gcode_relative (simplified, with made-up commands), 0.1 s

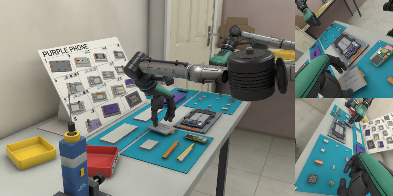R 552 -317 926, 0 0 -100, 28 96 -1, 7, tips 17 31 106, 18 63 108, 6 43 74, -10 40 66, -22 39 60. L 611 137 890, 0 0 -100, 21 98 0, 49, tips 15 -15 124, 23 -79 125, 6 -79 125, -10 -40 66, -22 -39 60. Base. Camera 216 945 1263, 46 -83 -31, -87 -49 1

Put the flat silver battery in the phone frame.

T1 G91 G1 X0.0 Y0.0 Z0.0 A0.0 B0.0 C0.0 S6.5
T2 G91 G1 X-0.5 Y0.6 Z-3.3 A0.0 B0.0 C0.0 S49.4
